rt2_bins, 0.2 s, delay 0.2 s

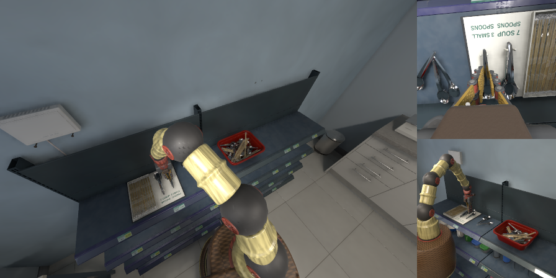R 535 355 75, 1 0 -100, -25 97 0, 12. Base. Camera 56 181 956, 65 -14 -75, -20 -98 0

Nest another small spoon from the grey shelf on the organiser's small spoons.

0 127 128 120 128 128 129 241 128 128 128
